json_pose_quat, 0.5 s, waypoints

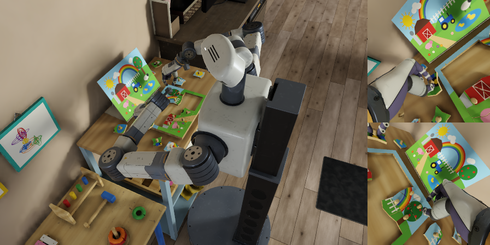R 501 -377 73, 3 2 -100, 88 48 4, 9, tips 15 30 125, 15 64 125, 7 43 71, -10 40 65, -22 40 58. L 483 -87 76, 4 0 -100, -99 11 -4, 1, tips 15 -34 124, 16 -57 125, 6 -44 68, -10 -40 60, -21 -41 54. Base. Camera -130 685 1108, 31 -59 -74, -91 -42 -5
{"right": {"position": [0.501, -0.377, 0.073], "rotation": [0.008, 0.512, 0.859, 0.018], "gripper": 0.009, "thumb": [0.015, 0.030, 0.125], "index": [0.015, 0.064, 0.125], "middle": [0.007, 0.043, 0.071], "ring": [-0.010, 0.040, 0.065], "little": [-0.022, 0.040, 0.058]}, "left": {"position": [0.483, -0.087, 0.076], "rotation": [0.014, -0.665, 0.746, -0.015], "gripper": 0.001, "thumb": [0.015, -0.034, 0.124], "index": [0.016, -0.057, 0.125], "middle": [0.006, -0.044, 0.068], "ring": [-0.010, -0.040, 0.060], "little": [-0.021, -0.041, 0.054]}, "base": [0.000, 0.000, 0.000]}

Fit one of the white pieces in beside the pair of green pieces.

{"right": {"position": [0.610, -0.490, 0.072], "rotation": [0.015, 0.724, 0.690, 0.011], "thumb": [0.015, 0.029, 0.124], "index": [0.015, 0.064, 0.126], "middle": [0.006, 0.043, 0.074], "ring": [-0.010, 0.040, 0.066], "little": [-0.021, 0.039, 0.059]}, "left": {"position": [0.440, -0.174, 0.078], "rotation": [0.007, -0.395, 0.919, -0.017], "gripper": 0.000, "thumb": [0.016, -0.045, 0.120], "index": [0.018, -0.047, 0.121], "middle": [0.007, -0.044, 0.063], "ring": [-0.010, -0.041, 0.057], "little": [-0.021, -0.041, 0.052]}}
